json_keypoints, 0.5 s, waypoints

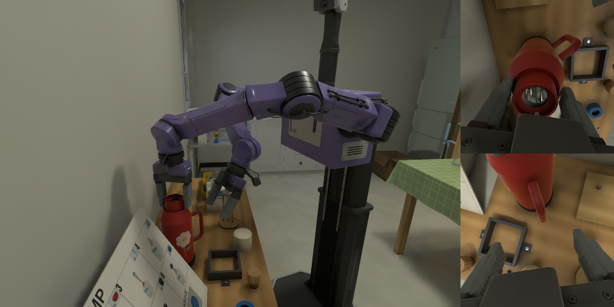R 501 86 150, 53 10 -85, 17 -98 0, 94. L 633 110 211, 0 0 -100, -86 51 0, 66. Base. Camera 694 763 564, -32 -90 -31, -94 34 -1
{"right": {"points": [438.3, 74.4, 251.8, 491.5, 141.9, 150.6, 511.2, 29.7, 150.2]}, "left": {"points": [633.3, 110.3, 330.6, 596.5, 131.9, 210.5, 670.3, 88.0, 210.7]}, "base": [0.0, 0.0, 0.000]}

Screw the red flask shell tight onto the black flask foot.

{"right": {"points": [438.5, 73.8, 252.0, 491.7, 141.4, 150.7, 511.4, 29.1, 150.3]}, "left": {"points": [633.6, 109.5, 330.7, 598.7, 83.7, 210.9, 667.1, 135.7, 210.6]}, "base": [0.4, 0.0, -0.001]}
